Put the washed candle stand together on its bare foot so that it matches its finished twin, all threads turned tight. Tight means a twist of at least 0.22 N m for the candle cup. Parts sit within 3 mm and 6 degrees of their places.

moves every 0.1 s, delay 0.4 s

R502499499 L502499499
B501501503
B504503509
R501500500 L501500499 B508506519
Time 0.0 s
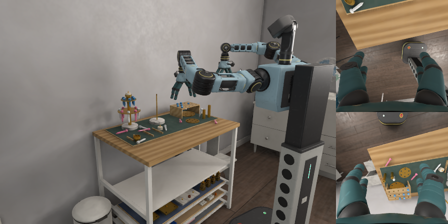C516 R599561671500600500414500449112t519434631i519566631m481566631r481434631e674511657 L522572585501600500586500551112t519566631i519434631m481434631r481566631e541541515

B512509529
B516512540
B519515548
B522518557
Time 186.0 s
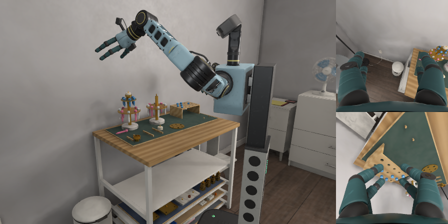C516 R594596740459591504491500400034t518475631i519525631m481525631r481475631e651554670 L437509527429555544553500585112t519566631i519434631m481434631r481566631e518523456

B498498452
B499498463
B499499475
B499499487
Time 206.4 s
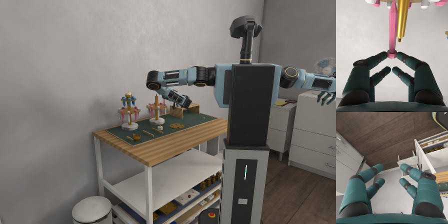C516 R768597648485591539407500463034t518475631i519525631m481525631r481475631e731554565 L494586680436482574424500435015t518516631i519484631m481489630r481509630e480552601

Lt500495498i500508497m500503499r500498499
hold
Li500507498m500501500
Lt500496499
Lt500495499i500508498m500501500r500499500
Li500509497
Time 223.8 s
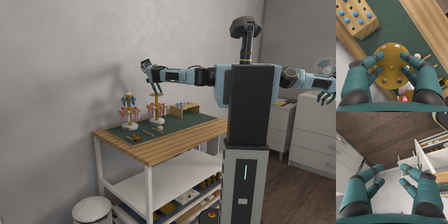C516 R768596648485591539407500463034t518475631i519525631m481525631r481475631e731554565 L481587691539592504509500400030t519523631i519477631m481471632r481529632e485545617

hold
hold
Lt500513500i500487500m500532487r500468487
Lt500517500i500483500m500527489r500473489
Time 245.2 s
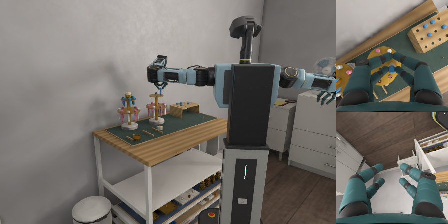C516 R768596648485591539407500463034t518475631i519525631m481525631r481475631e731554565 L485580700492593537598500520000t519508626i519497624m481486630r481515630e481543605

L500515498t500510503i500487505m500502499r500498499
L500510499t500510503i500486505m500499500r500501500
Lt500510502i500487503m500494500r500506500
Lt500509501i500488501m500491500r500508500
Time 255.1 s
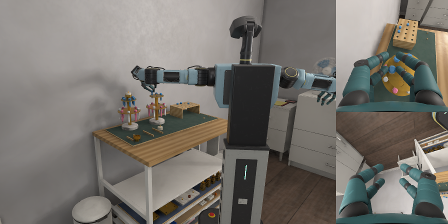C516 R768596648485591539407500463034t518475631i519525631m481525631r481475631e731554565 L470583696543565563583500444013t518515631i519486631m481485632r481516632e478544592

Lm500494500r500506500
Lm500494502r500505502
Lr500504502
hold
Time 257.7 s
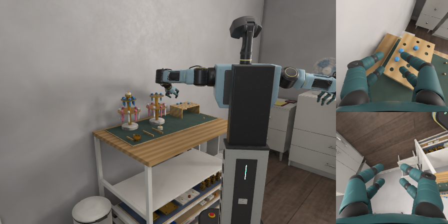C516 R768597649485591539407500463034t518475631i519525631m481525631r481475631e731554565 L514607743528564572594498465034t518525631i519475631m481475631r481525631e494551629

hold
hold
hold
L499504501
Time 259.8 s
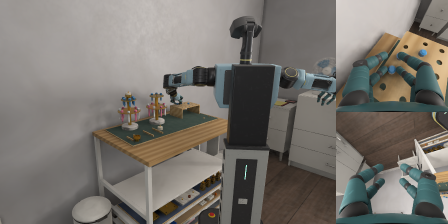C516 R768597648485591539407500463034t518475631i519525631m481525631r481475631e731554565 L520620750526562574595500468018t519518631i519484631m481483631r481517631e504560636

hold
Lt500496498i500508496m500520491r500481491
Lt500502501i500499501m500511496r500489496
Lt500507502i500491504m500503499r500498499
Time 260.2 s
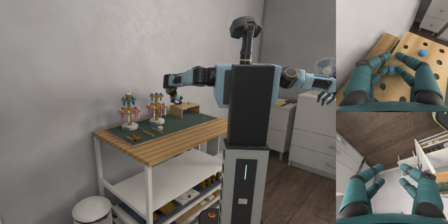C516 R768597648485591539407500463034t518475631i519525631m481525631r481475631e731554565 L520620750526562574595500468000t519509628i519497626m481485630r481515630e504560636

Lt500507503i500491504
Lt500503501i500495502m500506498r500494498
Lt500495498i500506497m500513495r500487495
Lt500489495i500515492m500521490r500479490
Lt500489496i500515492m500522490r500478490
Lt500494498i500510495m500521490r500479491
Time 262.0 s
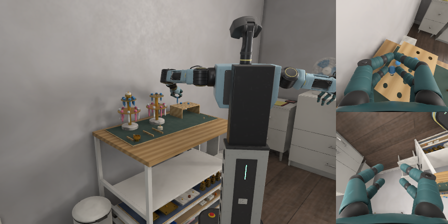C516 R768597648485591539407500463034t518475631i519525631m481525631r481475631e731554565 L519601749526562575595500467000t519510628i519498626m481485630r481515630e497548633

L449451436499510498500t500495499i500505498m500513495r500487495
L449454434500510498500t500487496i500517492m500522490r500478490
L449458432501510499500t500484493i500523487m500529485r500472485
L447465429502509500500t500490495i500515491m500526487r500474487
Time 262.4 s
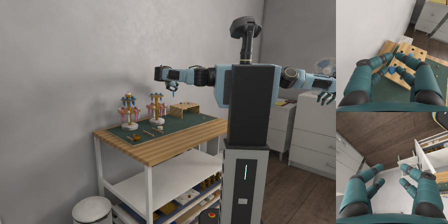C516 R768596648485591539407500463034t518475631i519525631m481525631r481475631e731554565 L507585735532563571592498460009t519516629i519491629m481484630r481516631e486544617

L446475427502508500500t500498498i500504497m500518492r500482492
Re500499501 L447490427502507501500t500505501i500495502m500508497r500492497e494507448
L451504432501506502500t500508503i500489504m500502499r500497499
L462513446501505502500r500497499
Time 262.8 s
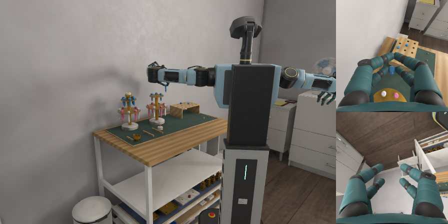C516 R768597648485591539407500463034t518475631i519525631m481525631r481475631e731554565 L492572715540562568587497452000t519509628i519498626m481485630r481515630e479544600

L473516461t500500501i500499500m500510496r500490496
L485511478500502501500t500491496i500512494m500519492r500481492
L492506489t500485493i500521489m500526487r500474487
L497502495t500489495i500516491m500525488r500475488
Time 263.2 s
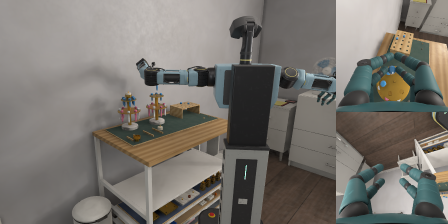C516 R768596648485591539407500463034t518475631i519525631m481525631r481475631e731554565 L476568694543561567584499446006t519515629i519493628m481484630r481516631e478546584

Lt500496499i500506497m500520491r500480491
Lt500503501i500497502m500511496r500489496
Lt500508503i500489505m500502500r500498499
L500500499
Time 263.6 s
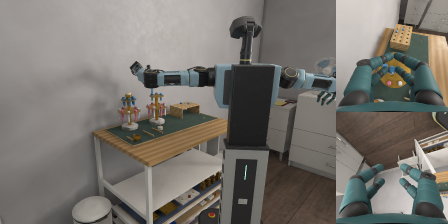C516 R768596648485591539407500463034t518475631i519525631m481525631r481475631e731554566 L471572686544561566583500444000t519509627i519498625m481485630r481515630e478547581

L500504500499500500500t500503501i500495502m500506498r500494498
L501508500498500500500t500494498i500507496m500515494r500485494
L501512500t500487495i500518491m500524489r500477489
L500513500498500501500t500487494i500519489m500526487r500474487
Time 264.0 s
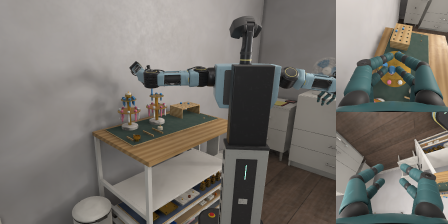C516 R768596648485591539407500463034t518475631i519525631m481525631r481475631e731554566 L471572686544561566583500444010t519516630i519490629m481484631r481516631e478547581

L500514499t500492496i500512493m500524488r500476488
L500514499t500499500i500502500m500515494r500484494
L500515498500500500500t500506502i500492503m500505498r500494498
L500515498t500508503i500489504m500502499r500497499
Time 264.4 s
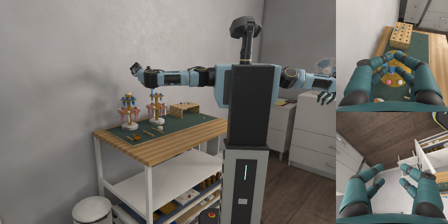C516 R768596648485591539407500463034t518475631i519525631m481525631r481475631e731554566 L471576687544563564583499444000t519509627i519498625m481485630r481515630e478547581

L499517498r500497499
L499517499t500499500i500501500m500510497r500490497
L499517499t500491496i500513494m500519492r500482492
L500516499t500487494i500518491m500523489r500478489
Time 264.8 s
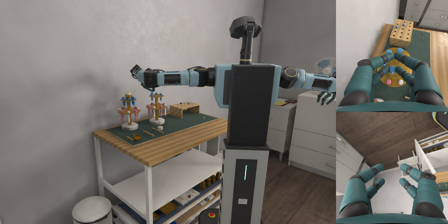C516 R768596648485591539407500463034t518475631i519525631m481525631r481475631e731554566 L471580687544563564583499444004t519514629i519493627m481484631r481516631e478547581

Lt500495498i500507496m500515493r500485493
L500506498t500508503i500488504m500501499r500499499
Lt500516504i500477506m500491501r500509501
Li500478506m500490501r500511501
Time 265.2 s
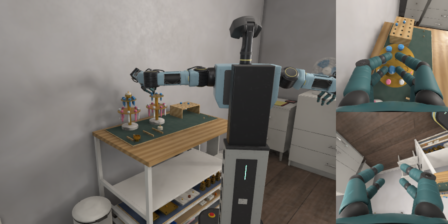C516 R768596648485591539407500463034t518475631i519525631m481525631r481475631e731554566 L471586687544563564583499444000t519510627i519498625m481485630r481515630e478547582

Lm500489501r500511501
L500499499i500493501m500495500r500505500
hold
hold
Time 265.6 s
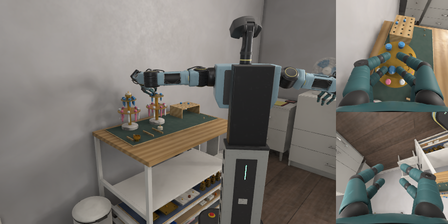C516 R768596648485591539407500463034t518475631i519525631m481525631r481475631e731554566 L471587687544563564583499444024t519522631i519481630m481479631r481520631e478547582

Lm500501500
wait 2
L498494497
L497488496t500499500i500502500m500501500r500499500
L500480500499498500500i500501500
L505477508498496501500
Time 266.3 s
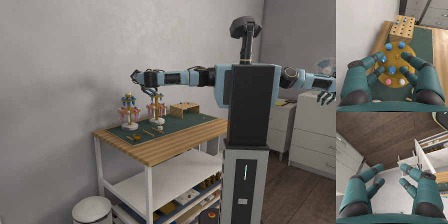C516 R768596648485591539407500463034t518475631i519525631m481525631r481475631e731554566 L471587687544563564583499444035t519525631i519475631m481475631r481525631e478547582

L517478526497493502500
L529484543496489502500
L540494557495487503500
L546504564495485503500
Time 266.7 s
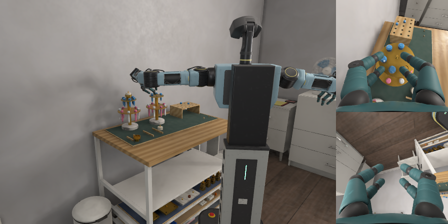C516 R768596648485591539407500463034t518475631i519525631m481525631r481475631e731554566 L471582687542564564584499445033t519525631i519476631m481476631r481525631e478546581

L550514566497485503500
L551522565499485503500
L552529561500485502500
L552534559501486502500e518501556
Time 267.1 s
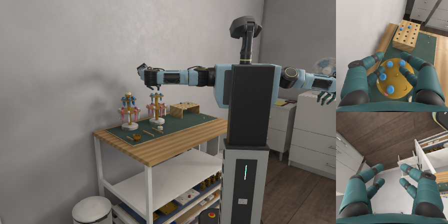C516 R768596648485591539407500463034t518475631i519525631m481525631r481475631e731554566 L480579702533569565590499456033t519524631i519476631m481476631r481524631e478545591

Re500497499 L553538556503486501500e523501556
L554540555504487500500m500499500
L554541553506488500500
L555542551507489499500
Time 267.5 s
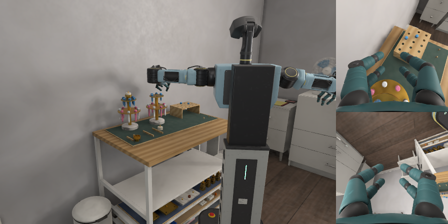C516 R768596648485591539407500463034t518475631i519525631m481525631r481475631e731554565 L495587722521571567596500471033t519524631i519476631m481476631r481524631e482545608

L553541547508490499500
L550538542508491498500
L540531532507493498500
L529523523506495498500
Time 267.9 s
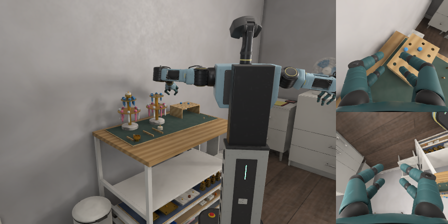C516 R768597648485591539407500463034t518475631i519525631m481525631r481475631e731553565 L512600739511568572599501483033t519524631i519476631m481475631r481524631e491547626

L516513512
L508507505
L502502501501499500500
hold
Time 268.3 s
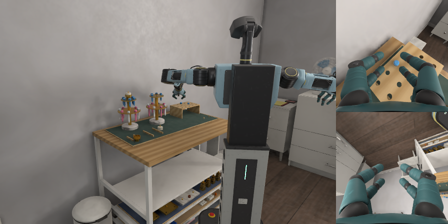C516 R768597649485591539407500463034t518475631i519525631m481525631r481475631e731553565 L525610751507563578600500492033t519524631i519476631m481475631r481524631e503552638

hold
hold
hold
hold
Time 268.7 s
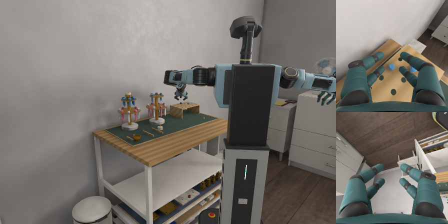C516 R768597648485591539407500463034t518475631i519525631m481525631r481475631e731553565 L527612753506561579600500493033t519524631i519476631m481475631r481524631e505554639

L498500498
hold
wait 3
L499503501
L500508503
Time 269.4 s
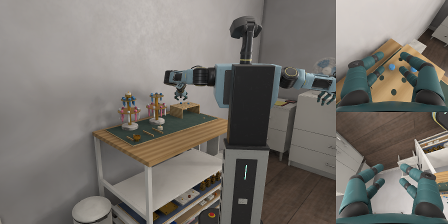C516 R768597648485591539407500463034t518475631i519525631m481525631r481475631e731553565 L527612753506561579600500493033t519524631i519476631m481475631r481524631e505554639

L500515506
L500518508
L500518508
L500515506
L500510503
hold
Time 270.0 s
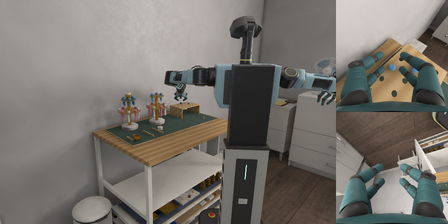C516 R768597648485591539407500463034t518475631i519525631m481525631r481475631e731553565 L527615754506561579600500493033t519524631i519476631m481475631r481524631e508556641

hold
Lt500494500i500505500m500506500r500495500
L499499499t500490500m500510500r500490500
Lt500495500i500505500m500505500r500496500
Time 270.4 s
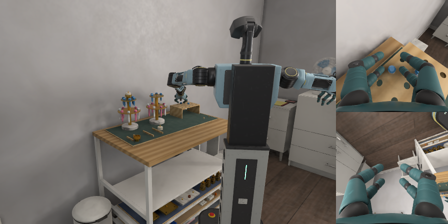C516 R768597648485591539407500463034t518475631i519525631m481525631r481475631e731553565 L527619757506561579600500493033t519524631i519476631m481475631r481524631e511558642

Lt500495500i500505500m500505500r500496500
Li500505500m500504500r500497500
Lt500498499i500503499m500504499r500496499
Lt500492497i500511496m500512496r500488496
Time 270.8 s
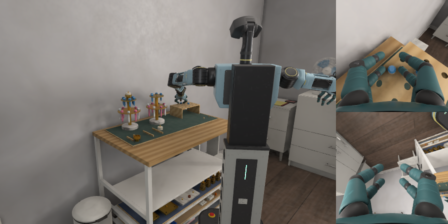C516 R768597648485591539407500463034t518475631i519525631m481525631r481475631e731553565 L527620757506561579600500493022t519518631i519479631m481481631r481519631e512558643

Lt500488495i500518492m500519492r500480492
Lm500519492r500481492
Lt500495498i500509496m500517493r500483493
Lt500508504i500491505m500501501r500500501
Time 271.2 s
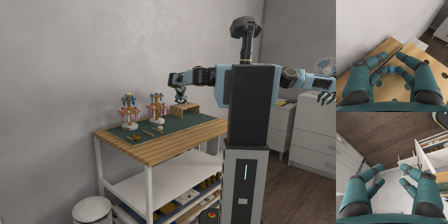C516 R768597648485591539407500463034t518475631i519525631m481525631r481475631e731553565 L527619757506561579600500493012t519514630i519485630m481484631r481516631e512558643

hold
Lm500501500r500499501
hold
Li500498500m500503499
